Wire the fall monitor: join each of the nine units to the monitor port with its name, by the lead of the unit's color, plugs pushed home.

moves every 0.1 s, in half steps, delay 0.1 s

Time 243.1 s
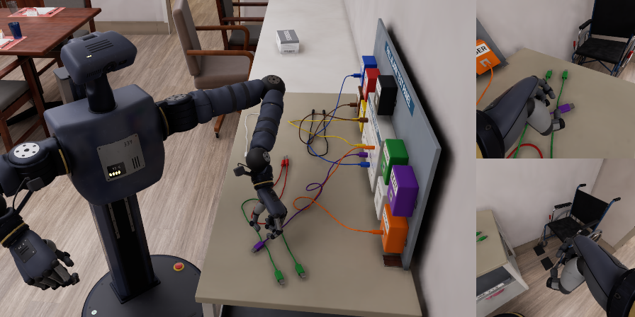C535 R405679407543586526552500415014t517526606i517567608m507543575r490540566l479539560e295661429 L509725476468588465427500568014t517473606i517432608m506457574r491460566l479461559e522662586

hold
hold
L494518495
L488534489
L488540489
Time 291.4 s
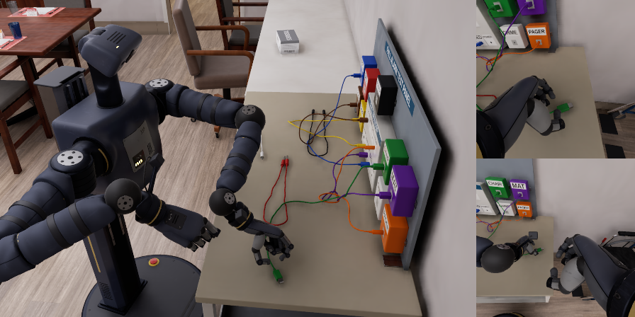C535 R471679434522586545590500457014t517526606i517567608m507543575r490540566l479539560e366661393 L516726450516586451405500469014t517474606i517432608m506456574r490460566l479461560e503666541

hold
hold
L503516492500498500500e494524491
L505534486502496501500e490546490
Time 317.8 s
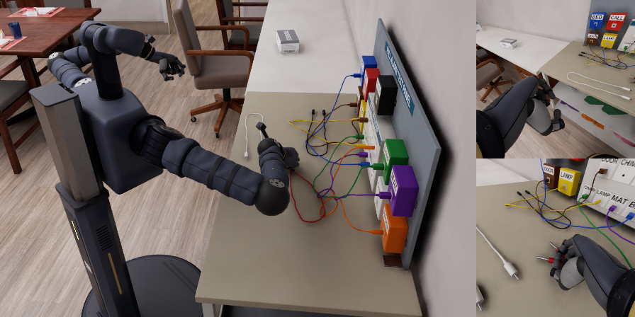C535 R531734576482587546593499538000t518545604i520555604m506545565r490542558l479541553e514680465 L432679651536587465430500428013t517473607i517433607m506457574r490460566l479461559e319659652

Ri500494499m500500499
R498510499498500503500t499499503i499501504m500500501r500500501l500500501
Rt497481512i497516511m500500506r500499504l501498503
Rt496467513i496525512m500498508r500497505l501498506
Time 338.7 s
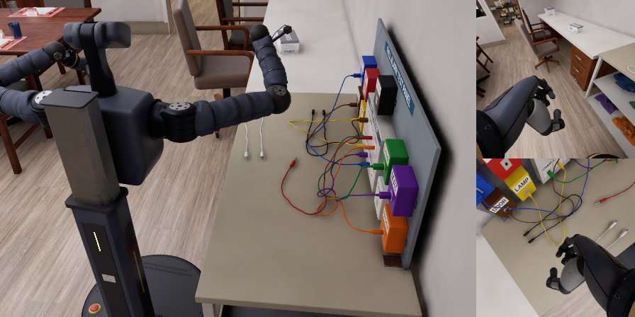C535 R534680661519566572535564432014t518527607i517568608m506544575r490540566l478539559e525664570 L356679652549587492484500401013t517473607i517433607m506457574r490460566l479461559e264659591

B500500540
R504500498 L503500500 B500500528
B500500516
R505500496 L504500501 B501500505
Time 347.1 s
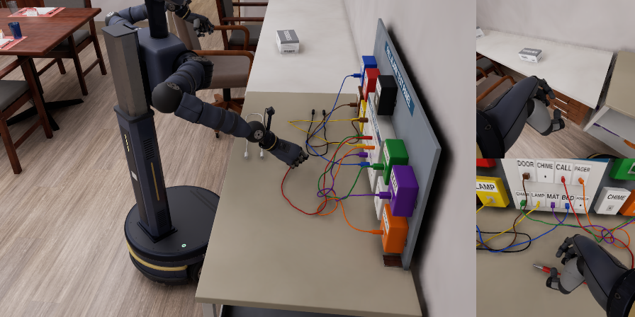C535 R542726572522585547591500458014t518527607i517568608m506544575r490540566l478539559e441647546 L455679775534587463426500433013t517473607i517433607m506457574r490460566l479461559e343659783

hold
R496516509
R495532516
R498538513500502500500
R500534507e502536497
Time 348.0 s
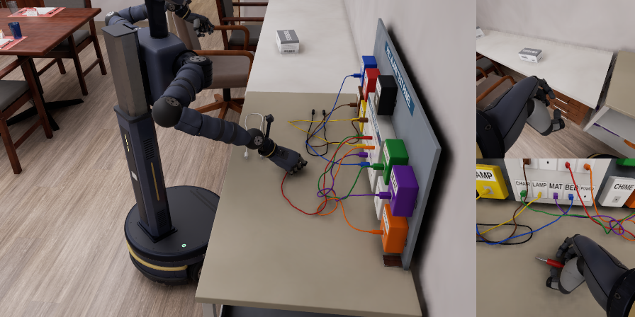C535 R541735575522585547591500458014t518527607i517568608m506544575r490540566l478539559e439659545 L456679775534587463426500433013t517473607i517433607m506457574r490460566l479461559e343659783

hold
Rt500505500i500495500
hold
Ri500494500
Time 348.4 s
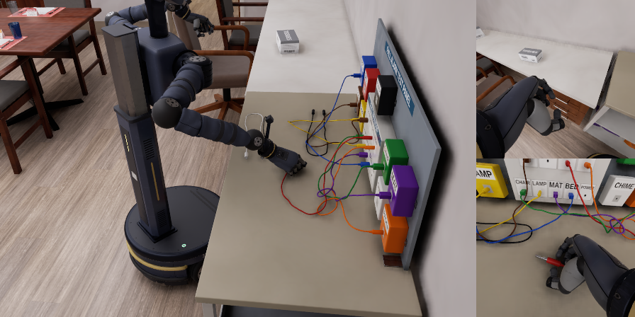C535 R541736575522585547591500458013t518527607i517567608m506544575r490540566l478539559e439659545 L455679775534587463426500433013t517473607i517433607m506457574r490460566l479461559e343659783

Ri501494500
Rt500501500i501494500
Rt500502500i501494500
Rt500503500i501494500
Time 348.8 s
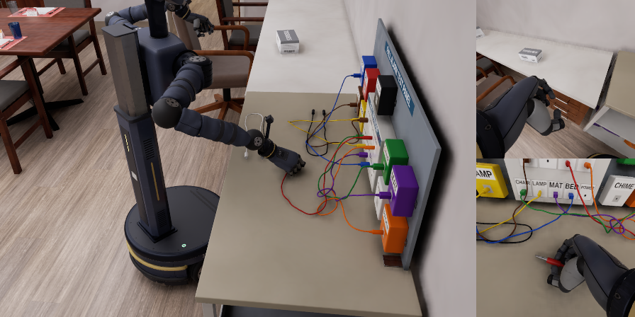C535 R541736575522585547591500458004t518532607i518559608m506543575r490540566l478539559e439659545 L455679775534587463426500433013t517473607i517433607m506457574r490460566l479461559e343659783

Rt500500499i500498499m500500499
Rt501505497i501494496m500500498r500501499l501500499
Rt501511494i502489493m500500497r500500497l501500497
Rt501514493i502487492m500500497
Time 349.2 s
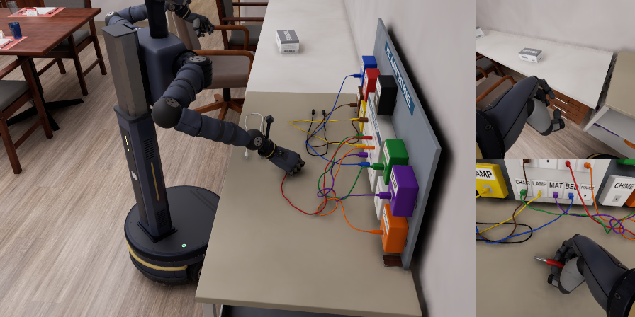C535 R541736575522585547591500458002t517532606i519556608m506544574r490540566l479539559e439659545 L455679775534587463426500433013t517473607i517433607m506457574r490460566l479461559e343659783

Rm500500497r500500497l501500497
R500496500m500500497r500500497l501500498
R500490500m500500497l500500498
R500482500m500500497r500500497l500500498
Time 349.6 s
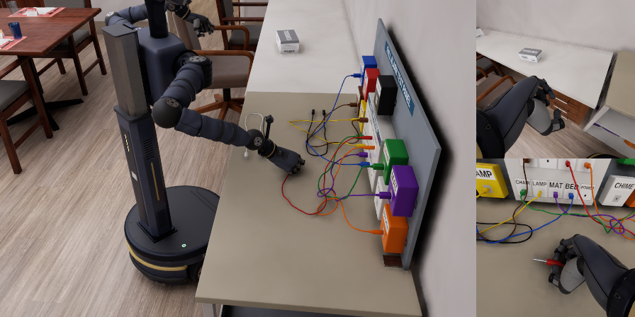C535 R541735575522585547591500458000t517534606i522555608m506544570r490540562l479539556e439659545 L455679775534587463426500433013t517473607i517433607m506457574r490460566l479461559e343659783

R500474500
R500462500m500500497r500501497l500501498
R500448500
R499438502m500500497r500501498l500501498
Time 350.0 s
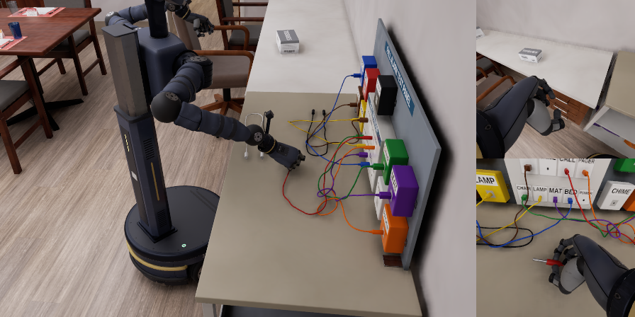C535 R541730575522585547591500458000t516534606i522555608m506544567r490540559l479540553e439653545 L455679775534587463426500433013t517473607i517433607m506457574r490460566l479461559e343659783

R499430502e504418518
R500444500
R502472501m500501499r500501499l500501499
hold
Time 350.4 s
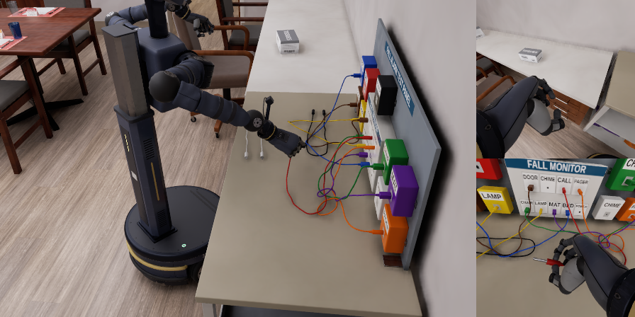C535 R541716575522586547591500458000t516534606i522555608m506544564r490541557l478541552e440637548 L455679775534587463426500433013t517473607i517433607m506457574r490460566l479461559e343659783

hold
Rr499502499
hold
R502498504500502503500
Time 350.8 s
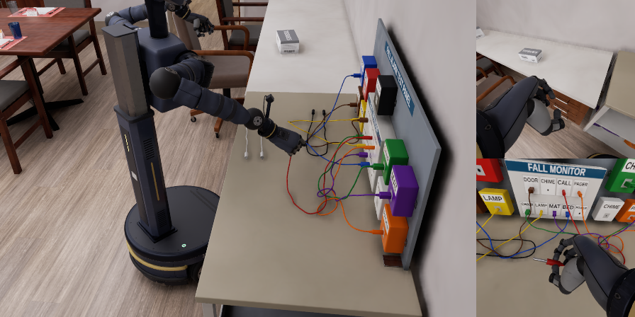C535 R541716575522585547591500458001t516534606i522555608m506545563r490542556l478542551e440636548 L455679775534587463426500433013t517473607i517433607m506457574r490460566l479461559e343659783

R516490525501514508500
R533478547502528514500
R547466560502542517500
R554462568504550521500e604538481
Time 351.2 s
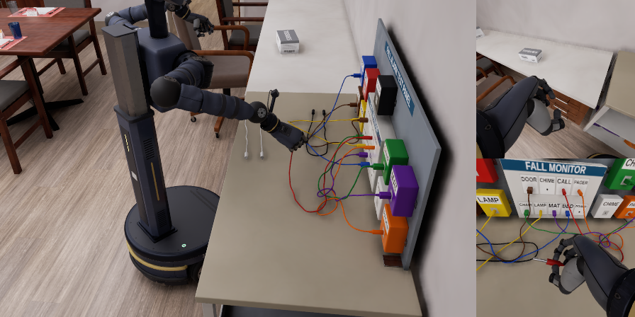C535 R545713580522586546586506449001t516534606i522555608m506545563r489543556l478542551e441644546 L455679775534587463426500433013t517473607i517433607m506457574r490460566l479461559e343659783

R559460574507552520500e633524489
R558460576510552520500e649518504
R557462575512552521500
R555462573513552520500
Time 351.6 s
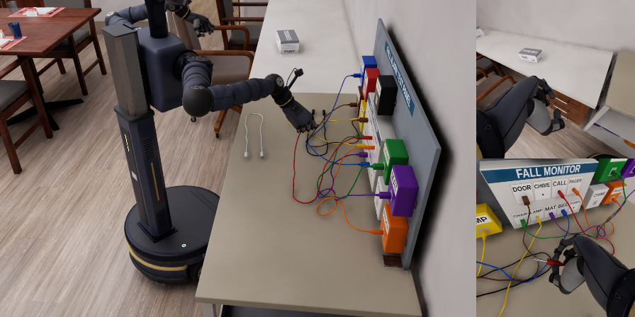C535 R557705596525587542559520422001t516534606i522555608m506545563r489543556l478542551e468650544 L455679775534587463426500433013t517473607i517433607m506457574r490460566l479461559e343659783

R555464573517550518500
R554462575518550516500
R554462575519550514500
R555462576519552512500
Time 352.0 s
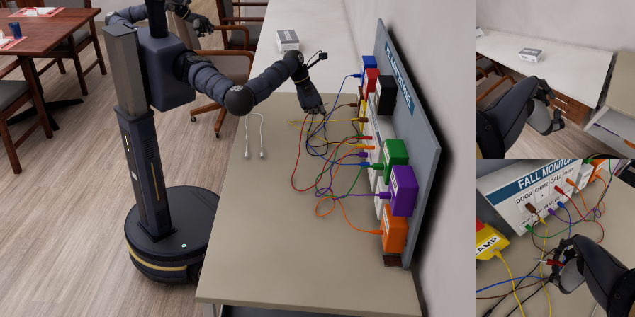C535 R569696612529586542522536410001t516534606i522555608m506545563r489543556l478542551e498656554 L455679775534587463426500433013t517473607i517433607m506457574r490460566l479461559e343658783

R557464575521552508500
R559470571522550507500
R560480560519546504500
R560494547518540503500
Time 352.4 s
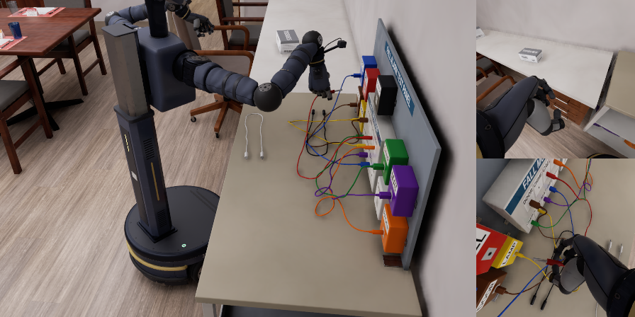C535 R582688628539582542484551415001t516534606i522555608m506545563r489543556l478542551e520662572 L456679775534587463426500432013t517473607i517433607m506457574r490460566l479461559e343658783

R552512527512526501500
R541522508506510499500
R527520498501502498500
R512510497
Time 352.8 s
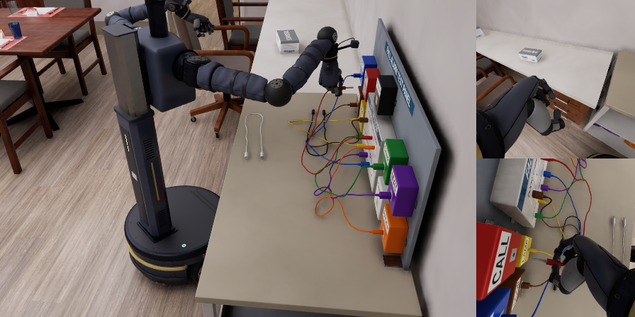C535 R593690635545579540467557425001t516534606i522555608m506545563r489543556l478542551e528664583 L456679775534587463426500433013t517473607i517433607m506457574r490460566l479461559e343658783

R506504499
R503502500501502498500
R500500500
hold
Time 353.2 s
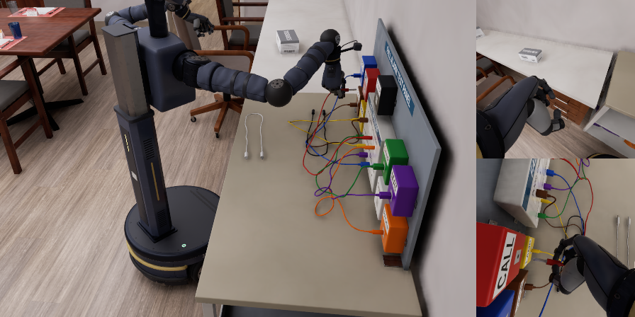C535 R596691635546579541467558425001t516534606i522555608m506545563r489543556l478542551e528665583 L455679775534587463426500433013t517473607i517433607m506457574r490460566l479461559e343658783

hold
hold
R511500498
R522498497t504512494
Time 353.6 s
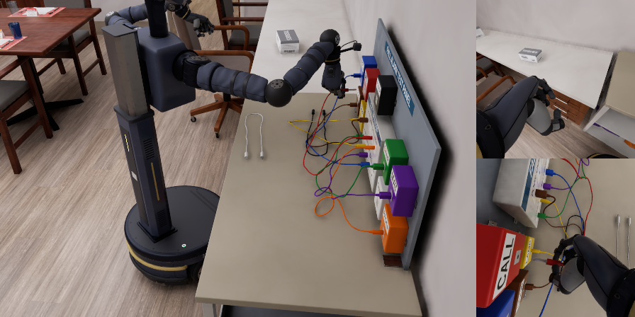C535 R596691634546579541467558426001t516534606i522555608m506545563r489543556l478542551e528665583 L455679775534587463426500433013t517473607i517433607m506457574r490460566l479461559e343658783

R527498498
R524498498
R518498499
R512498497
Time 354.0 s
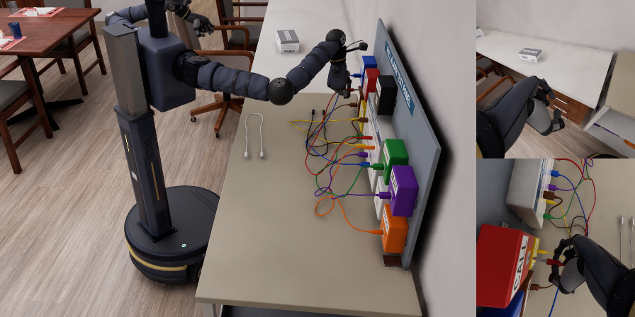C535 R601691634546579541467558426001t517534607i522555608m506545563r489543556l478542551e530665586 L456679775534587463426500433013t517473607i517433607m506457574r490460566l479461559e343658783

R508500499
R507500500
R504500501
R503498500
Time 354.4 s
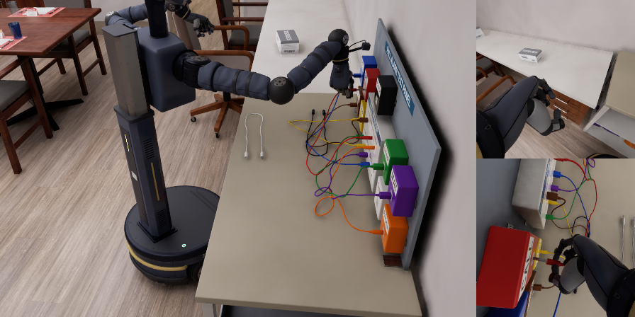C535 R603691634546579541467558426001t517534607i522555608m506545563r489543556l478542551e530665588 L455679775534587463426500433013t517473607i517433607m506457574r490460566l479461559e343658783

R502496497
R501496496
R501494496
R501494496
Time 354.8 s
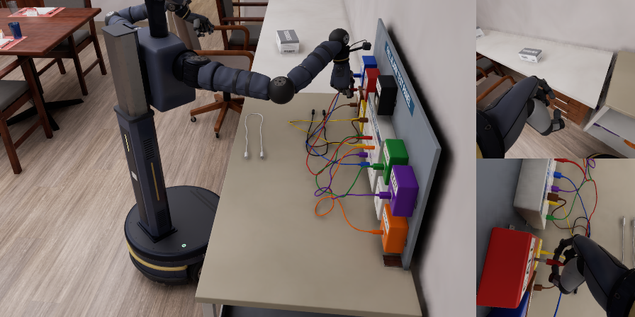C535 R603690633546579541467558425001t517534607i522555608m506545563r489543556l478542551e530664588 L455679775534587463426500433013t517473607i517433607m506457574r490460566l479461559e343658783

R501494496
hold
R502496497500502500500t503513493i500487493
R504498498
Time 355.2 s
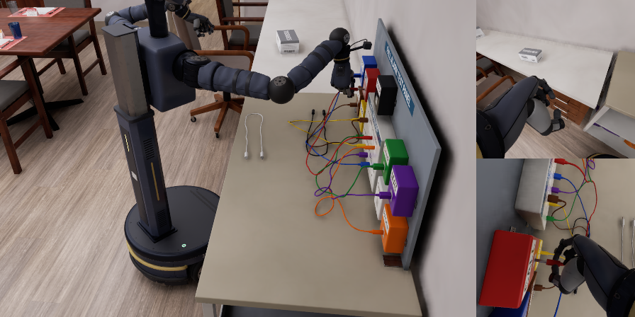C535 R604690633546579541467558426001t516534607i521555608m506545563r489543556l478542551e530664588 L455679775534587463426500433013t517473607i517433607m506457574r490460566l479461559e343658783

hold
hold
hold
hold
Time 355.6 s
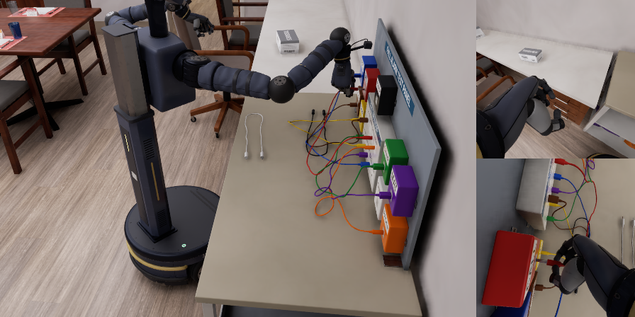C535 R604689633547579540467558426001t515534607i519555609m506545563r489543556l478542551e531664588 L455679775534587463426500433013t517473607i517433607m506457574r490460566l479461559e343658783

hold
hold
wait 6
R520500497t504517490i503484489r500500501
R536500495t506527481i506475480m500500501l501500501
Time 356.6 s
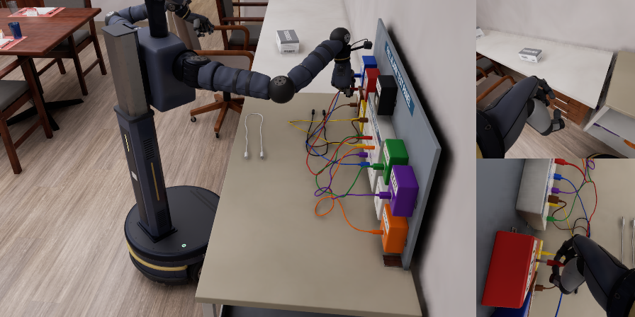C535 R604689632547579540467558426001t515534607i519555609m506545563r489543556l478542551e531664588 L455679775534587463426500433013t517473607i517433607m506457574r490460566l479461559e343658783

R531500496t508533472i508470471
R518500496500500500500t508532474i507471472m500501500
R508500499r500500499
R500502500t510532473i508469471m500500499l500500499
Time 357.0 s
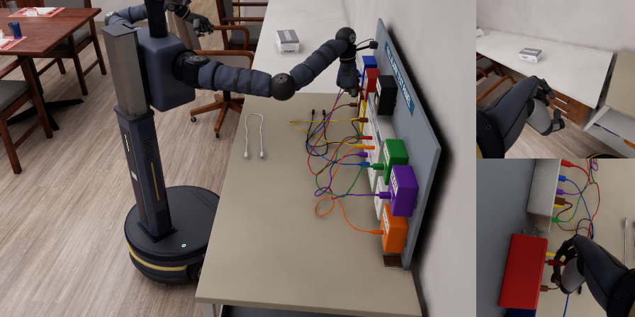C535 R609689632546579540466558426000t513536606i519556608m506545564r490543557l478542552e532664592 L455679775534587463426500433013t517473607i517433607m506457574r490460566l479461559e343658783

Rt508525482i506475480m500499502r500499501l501499501
Rt506509495i502490493m500498507r500498505l501499504
Rt505497501i500504499m500499507r500499506l500499505
Rt505495501i499506499m500500506r500499504l500499504
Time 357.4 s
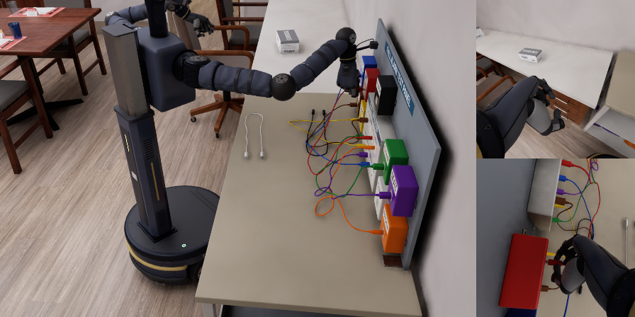C535 R609689632546579540466558426000t513536606i519556608m506544566r490542558l479541553e532664592 L455679775534587463426500433013t517473607i517433607m506457574r490460566l479461559e343658783

Ri498506500m500500505r500500502
Rt503497499m500500504r500500502l500500502
Ri500501500m500500502r500500502l500500502
Rt500499499i500499500m500500501r500500502
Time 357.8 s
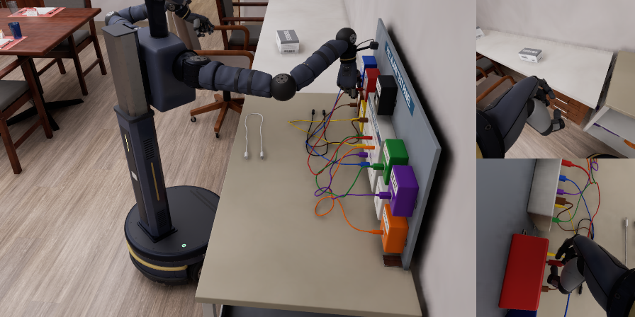C535 R609690632546579540466558426007t518531607i518563608m506543573r490541563l478540557e532664592 L456679775534587463426500433013t517473607i517433607m506457574r490460566l479461559e343658783

R490498503498494493500t499501500r500500502
R484500505494488485500l501500501
R480500503492488481500t499501500r500499501
R480500503493488482500t499501500r500499501
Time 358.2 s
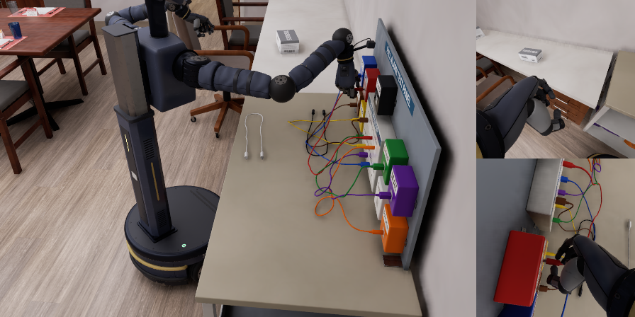C535 R608689632549577540473558423006t518531606i518562608m506543574r490541565l478540559e531664589 L456679775534587463426500433013t517473607i517433607m506457574r490460566l479461559e343658783

R480500503493486482500r500499501l500499501
R480500503495488484500
R488500503497492490500
hold
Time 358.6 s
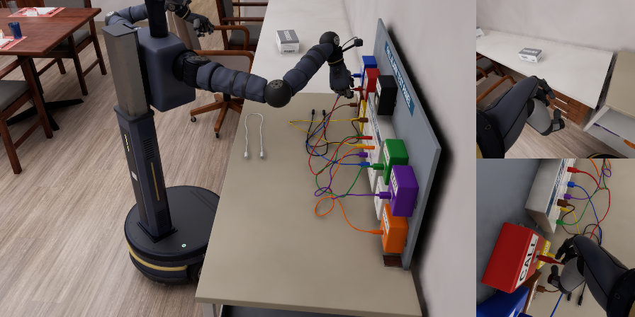C535 R604689633555572542488556418006t517532606i518562608m506543574r490540566l478539560e527665581 L456679775534587463426500433013t517473607i517433607m506457574r490460566l479461559e343658783

R500500500500500500500
Rt500504500i500496500
Ri500495500
Rt500504500
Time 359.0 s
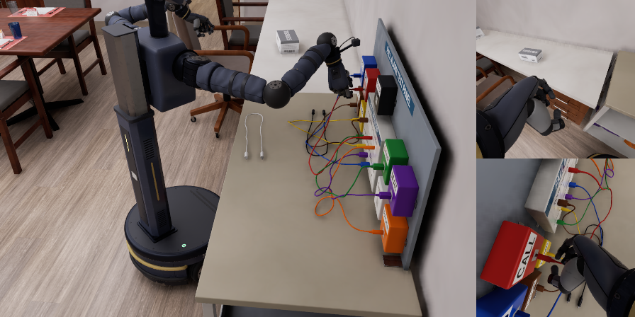C535 R603689633556572542489556418004t517533606i518561608m506543574r490540566l478539560e526665580 L456679775534587463426500433013t517473607i517433607m506457574r490460566l479461559e343658783

Ri501495500
Ri501495500
Rt500501500i501495500
Rt500502500i500501500
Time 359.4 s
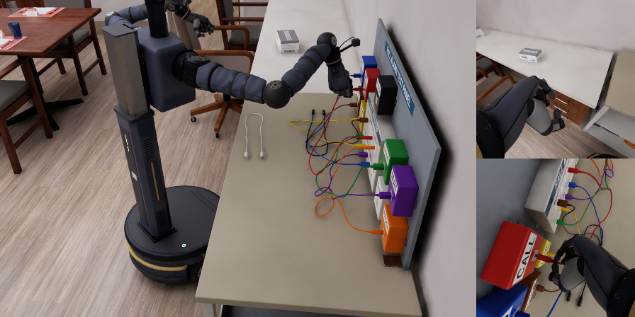C535 R603689633556572542489556418000t517537606i519556608m506543574r490540566l478539560e526665580 L455679775534587463426500433013t517473607i517433607m506457574r490460566l479461559e343658783

Rt500503500
Rt500504500
Rt500504500
Rt500504500
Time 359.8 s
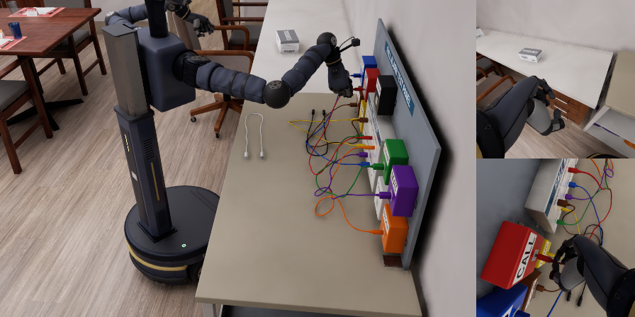C535 R603689633556572542489556418000t517540607i519557608m506544574r490540566l478539560e526665580 L455679775534587463426500433013t517473607i517433607m506457574r490460566l479461559e343658783

Rt501504497i501494497r500500499l501500499
Rm500500498r500501498l501501498
R506502499m500500497r500500497
R511500498r500500498l500501498
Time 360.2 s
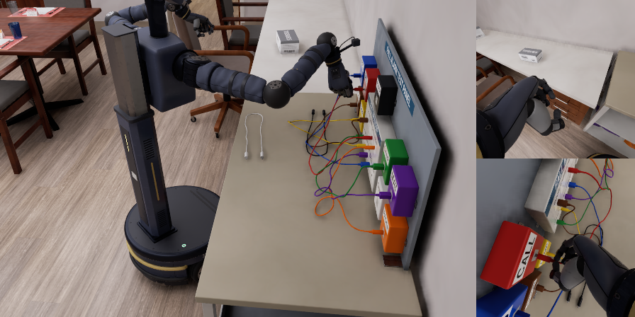C535 R603689633556572542489556418000t517540606i519556608m506544573r490540565l479539559e526665580 L455679775534587463426500433013t517473607i517433607m506457574r490460566l479461559e343658783

R516500499t501505498m500500498r500500498
R518502499i501495498m500500498l500500499
R518504499t502506497i501494497l500500499
R517502498t502507497
